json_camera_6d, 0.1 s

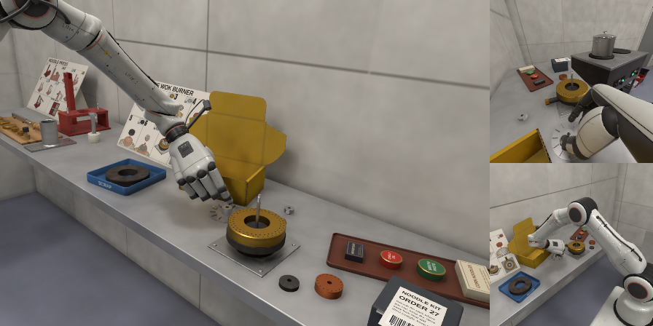R -52 84 952, 49 75 43, 24 36 -90, 19, tips 21 38 177, 22 94 178, 9 62 106, -14 57 94, -30 56 85. Camera 1285, 7 -93 -36
{"arm": {"position": [-0.052, 0.084, 0.952], "rotation": [0.837, -0.547, -0.002, 0.237, 0.365, -0.901], "gripper": 0.019, "thumb": [0.021, 0.038, 0.177], "index": [0.022, 0.094, 0.178], "middle": [0.009, 0.062, 0.106], "ring": [-0.014, 0.057, 0.094], "little": [-0.030, 0.056, 0.085]}}

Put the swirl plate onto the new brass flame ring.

{"arm": {"position": [-0.053, 0.090, 0.955], "rotation": [0.839, -0.544, 0.001, 0.239, 0.367, -0.899], "gripper": 0.019, "thumb": [0.022, 0.037, 0.177], "index": [0.021, 0.095, 0.178], "middle": [0.009, 0.062, 0.106], "ring": [-0.014, 0.058, 0.094], "little": [-0.030, 0.055, 0.086]}}
